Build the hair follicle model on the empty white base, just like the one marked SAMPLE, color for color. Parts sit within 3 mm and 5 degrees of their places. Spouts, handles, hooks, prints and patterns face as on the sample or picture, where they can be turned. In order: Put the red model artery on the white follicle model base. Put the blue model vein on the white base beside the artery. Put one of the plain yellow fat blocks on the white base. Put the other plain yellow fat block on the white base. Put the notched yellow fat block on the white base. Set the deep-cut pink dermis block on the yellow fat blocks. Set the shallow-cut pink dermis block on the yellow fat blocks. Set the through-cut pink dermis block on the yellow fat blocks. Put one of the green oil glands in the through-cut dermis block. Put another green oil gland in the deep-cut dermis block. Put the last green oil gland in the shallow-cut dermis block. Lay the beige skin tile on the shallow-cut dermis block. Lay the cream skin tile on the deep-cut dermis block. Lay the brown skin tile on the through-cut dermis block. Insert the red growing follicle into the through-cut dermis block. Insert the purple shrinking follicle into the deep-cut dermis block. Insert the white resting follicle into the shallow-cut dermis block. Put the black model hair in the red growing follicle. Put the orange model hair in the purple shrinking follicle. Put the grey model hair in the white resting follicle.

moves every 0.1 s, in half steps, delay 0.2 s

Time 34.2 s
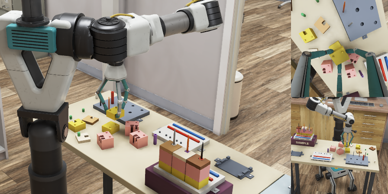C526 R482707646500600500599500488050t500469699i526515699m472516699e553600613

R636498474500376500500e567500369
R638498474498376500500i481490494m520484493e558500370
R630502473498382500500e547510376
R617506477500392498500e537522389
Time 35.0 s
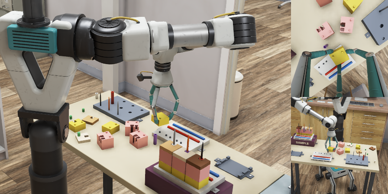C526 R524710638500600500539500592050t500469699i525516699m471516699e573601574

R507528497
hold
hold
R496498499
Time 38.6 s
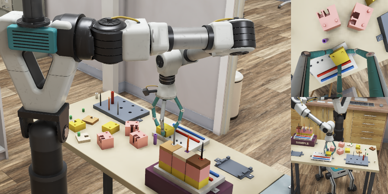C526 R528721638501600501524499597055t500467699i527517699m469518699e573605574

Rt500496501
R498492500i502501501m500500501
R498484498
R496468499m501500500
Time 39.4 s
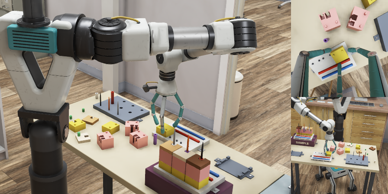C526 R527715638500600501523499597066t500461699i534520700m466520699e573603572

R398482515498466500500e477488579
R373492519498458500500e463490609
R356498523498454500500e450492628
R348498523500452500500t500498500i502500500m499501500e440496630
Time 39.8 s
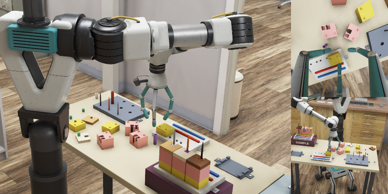C526 R513711640500600501507499600066t500461699i534520700m466520699e570601584

R346498523500450500500e430502630
R356498523500452502500e428504616
R373502519500458502500m499500500e431506600
R400512514500468502500
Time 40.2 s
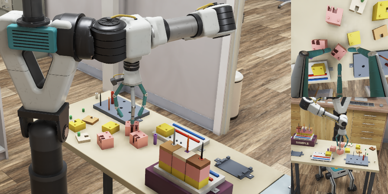C526 R491711644501600500482500598068t500459699i535520700m465521699e562600601

R430524508500478500500
R459532503500488500500
R480532501
R492522499
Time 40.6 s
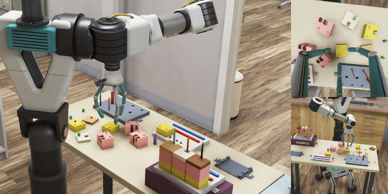C526 R475713646501600500465500594069t500459699i535520700m465520699e550602617

hold
R498502498
hold
hold
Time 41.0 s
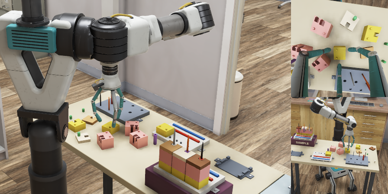C526 R474717647500600500464500593069t500459699i535520700m465520699e548605619

hold
R498510500
R498522500
R498532500
R498532500
R496526499
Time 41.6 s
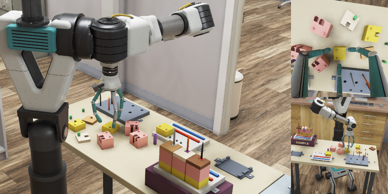C526 R474719647500600500464500593069t500459699i535520700m465520699e547606619

R496520497t500503500i497499500m502499500
Rt500505500i495498500m504498500
R498506500t500505500
Rt500505500i495497500m504497500
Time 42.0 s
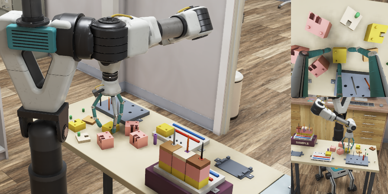C526 R474724647500600500464500593068t500460699i535520700m465520699e547609620

Rt500505500i495497500m504497500
Rt500505500i495497500m504497500
Rt500499500i500499500m504498500
Rt500503499i495496498m504498499
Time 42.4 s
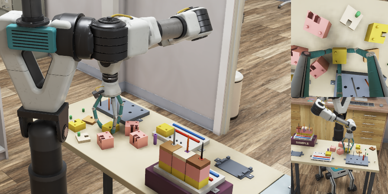C526 R474725647500600500464500593055t500466700i529517700m470517699e546609620

Rt500510497i487492496m512493497
Rt500518496i479488494m519490495
Rt500518496i478487494m520489494
R498494498
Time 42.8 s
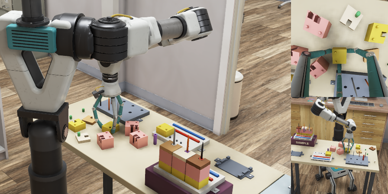C526 R474725647500600500464500593052t500467699i528516699m472516699e546609620

R498490498i479485493m519488494
R498478498
R496466497
R500450498502504500500
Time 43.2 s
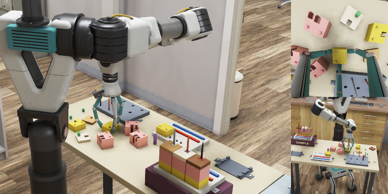C526 R474724647500600500464500593050t500469699i527517699m473515699e547609620

R507434495502508500500
R526426490500522500500
R550424482500538500500
R580434473498560500500e570464410
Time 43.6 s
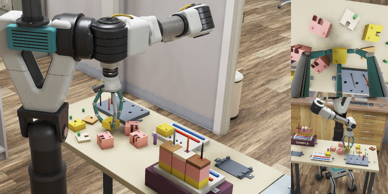C526 R475718647500600501465500594050t500469699i527517699m473515699e548605618

R610444464500582500500e583474380
R631460459500598500500e589484355
R644474453500608500500i480484493m519489494e584496340
R648486452498612500500
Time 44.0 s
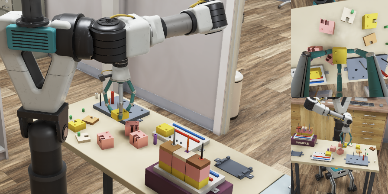C526 R486707643500600500493500600050t500469699i527517699m473515699e558599606

R650492452498614500500
R646498453498612500500
R641502455500608498500
R626514460500596498500
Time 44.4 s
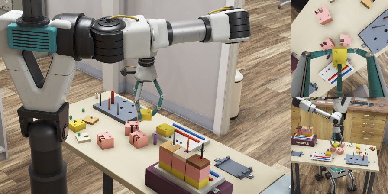C526 R510704636499600500554500584050t500469699i527516699m474515699e571600579

R603528465500580498500
R573546474498558498500
R543556485500536498500
R521556493500518498500
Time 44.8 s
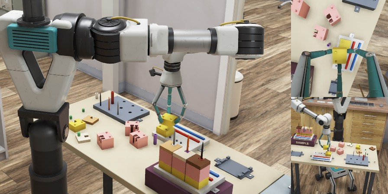C526 R533706629499600500591501542050t500469699i527516699m474515699e575603557

R507544497
R500528498
hold
hold
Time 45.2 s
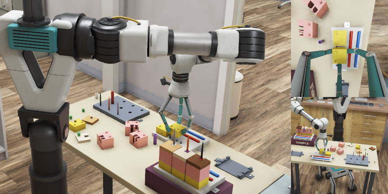C526 R539715627500600500596500526050t500469699i527516699m474515699e575605555

hold
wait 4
R494500499
R492502501502502500500
R489504502
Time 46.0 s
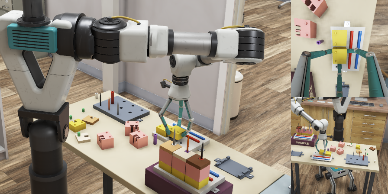C526 R539717628500600500596500526050t500469699i527516699m474515699e575606556

R492504501
R494504499502500498500
R496508497
R496512497
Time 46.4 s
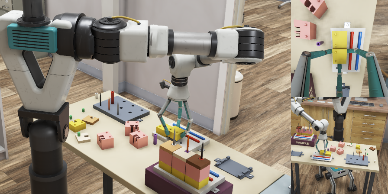C526 R538718628500600501597500526050t500469699i527516699m474515699e575606557

R496514497
R496514497
R496512497i480484494m518488495
hold
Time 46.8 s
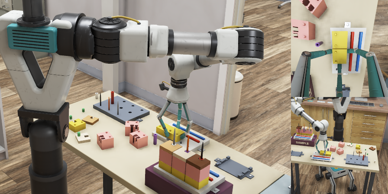C526 R538720628500600502597499526050t500469699i527516699m474516699e575606558

hold
hold
R496502497
R496500497t500512498i485488496m513491497
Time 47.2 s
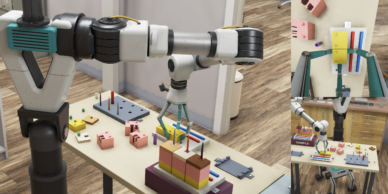C526 R538721628500600502597499526050t500469699i528516699m474516699e575606558

Rt500504499i495496499m504497499
R496498497t500499500i501500500m499500500
Rt500499500i501500500m499500500
Rt500498500i501500500m499500500
Rt500498500i501500500m498501500
Rt500494500i504502500m495503500
Ri505502500
Rt500496501m496502501
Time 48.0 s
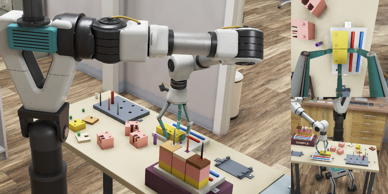C526 R538721628500600502597499526058t500465699i531519699m470518699e575606558

R496492499i501500500
R498482500
R494466499
R490450500500502500500
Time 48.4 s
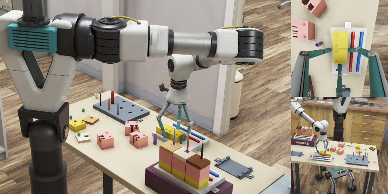C526 R538720628500600502597499526066t500461700i534520699m466520700e575606558

R473446504500504500500
R450454510500508500500e501486520
R418470519500512500500e497484556
R386484526498518500500e490484596
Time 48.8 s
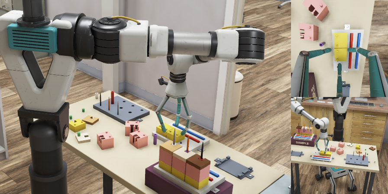C526 R535712629500600502597499524066t500461700i534520699m466520700e575605557

R363492530498522502500e479488622
R347496531498524502500e469492639
R340498532500524502500e455496647
R338498534500524500500
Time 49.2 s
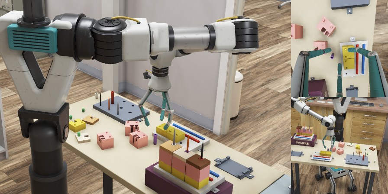C526 R518711633500600501599500515066t500461700i534520699m466520700e574603570

R338498536500526500500t500498500i501501500m498500500
R338498534500526500500
R338498534500526502500e406512638
R338498534500526502500i501500500
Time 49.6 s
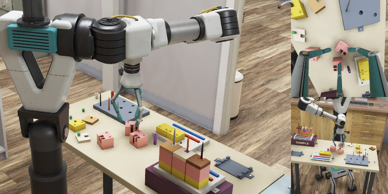C526 R492711639501600501600499501067t500460700i534520699m465520700e564603597

R338498534500526502500
R340498534500526500500
R349498531500524500500
R364500528502520500500
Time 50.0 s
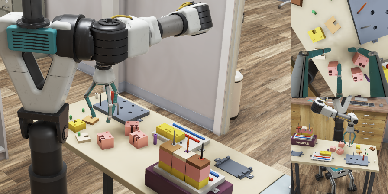C526 R462711645500600500599500484069t500459700i535520699m464520700e541606625

R391510522502516502500
R422524515502512502500
R454532509
R477532502
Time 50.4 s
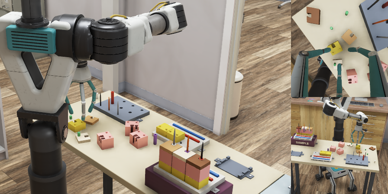C526 R442712650500600500596500474069t500459700i535520699m464520700e524610636

R490524500
hold
R498504498500500500500
hold
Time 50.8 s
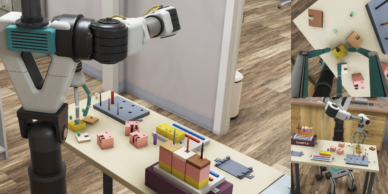C526 R440717650500600500596500472069t500459700i535520699m464520700e522614637

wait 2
R498510500e498500500
R498522500
R496530499
R498532500
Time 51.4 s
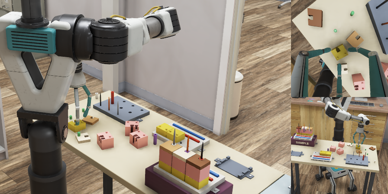C526 R440718650500600500596500472069t500459700i535520699m464520700e521614637

R496526497
R498520498t500503500i498499500m503499500
R498512500t500505500i496498500m505498500
R498506500t500505500i496498500
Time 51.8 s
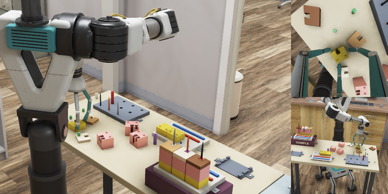C526 R440723650500600500596500472069t500459700i535520699m464520700e520617637

Rt500505500i496498500m505497500
R498500498t500505500i496498500m505497500
Rt500505500i496498500m505497500
Rt500501500i496497500m500499500
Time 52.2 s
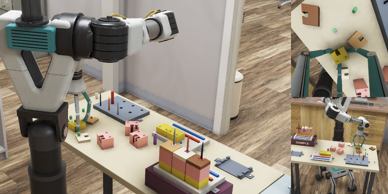C526 R440724650500600500596500472059t500465700i531518699m469518700e520617637

Rt500503499i497498499m504497499
Rt500508498i491494498m511493497
Rt500514497i485491496m518490495
Rt500515496i483490495m519489494
R498496500m518488495
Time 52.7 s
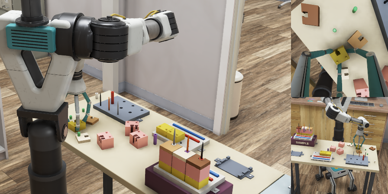C526 R440725650500600500596500472052t500468699i528516699m472517700e520617637

R498490498
R503478496500502500500m517487495
R509464493500506500500i483491496
R528448490500514500500
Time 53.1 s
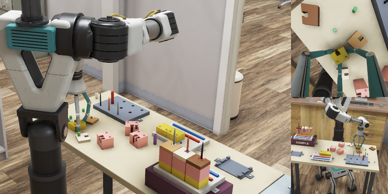C526 R440724650500600500596500472050t500469699i527516699m473517699e521617637

R554430483500524500500
R588422472500536500500
R618422461500548500500
R639434454500558500500e635450397
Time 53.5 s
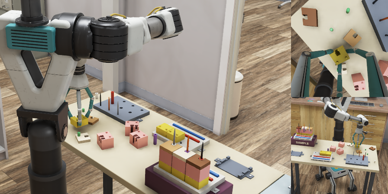C526 R445716649500600500593500464050t500469699i527516699m473517699e530611633

R652448451500564498500
R655464449498566498500
R657478449498566498500
R654488451498564500500
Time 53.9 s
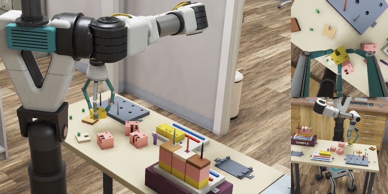C526 R465706643499600501580501440050t500469699i527516699m473517699e547605620

R654494451498564500500
R654498451498564498500e580498323
R654498451500566498500e563502316
R654498451500566498500e547502317
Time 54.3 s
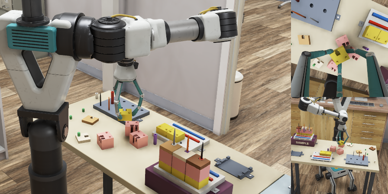C526 R495703634499600500548501412050t500469699i527516699m473517699e569604586

R654498451500566498500
R654498451498564498500
R652500452498562498500t500513498m517486495
R637510456498556498500
